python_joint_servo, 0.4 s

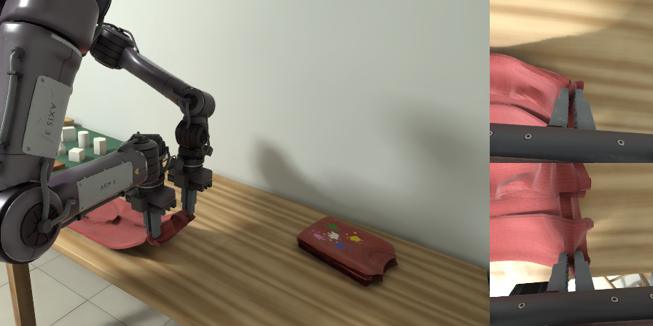R joints -26 19 -23 120 -21 -84 34, 284 -127 98, 10 -1 -100, 27 -96 4, 8. L joints 66 -5 -102 64 -68 -16 -7, 414 -91 99, -1 -4 -100, 26 -96 3, 7. Torso joints 880. Base. Camera -122 -749 581, 69 62 -37, 69 -71 12
right.servo_j([-0.453, 0.326, -0.396, 2.098, -0.366, -1.465, 0.597])
right.gripper.move(0.008)
left.servo_j([1.156, -0.081, -1.780, 1.115, -1.196, -0.274, -0.125])
left.gripper.move(0.007)
torso.move(0.880)
base.move(0.000, 0.000, 0.000)

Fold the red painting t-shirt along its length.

right.servo_j([-0.493, 0.299, -0.331, 2.187, -0.383, -1.523, 0.549])
right.gripper.move(0.006)
left.servo_j([1.196, -0.090, -1.739, 1.151, -1.244, -0.270, -0.085])
left.gripper.move(0.006)
